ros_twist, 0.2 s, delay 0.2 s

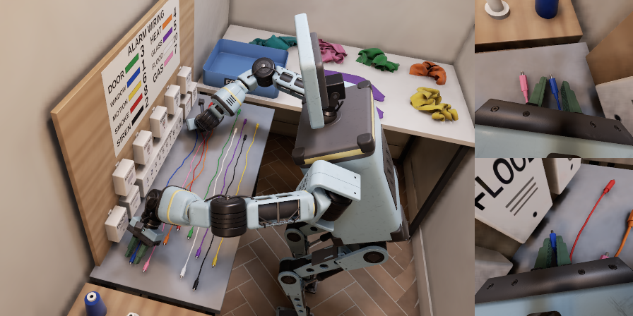R 672 -278 815, 49 -57 -66, -76 -65 0, 12. L 648 444 816, 26 60 -76, 92 -40 0, 30. Base. Camera 249 1095 1975, 10 -72 -69, -97 -22 9

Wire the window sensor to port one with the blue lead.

right_twist: {linear: {x: 0.000, y: 0.000, z: 0.000}, angular: {x: 0.00, y: 0.00, z: 0.00}}
right_gripper: {position: 0.000}
left_twist: {linear: {x: 0.001, y: -0.001, z: -0.004}, angular: {x: -0.01, y: 0.02, z: 0.01}}
left_gripper: {position: 0.000}
cmd_vel: {linear: {x: 0.000, y: 0.000}, angular: {z: 0.00}}
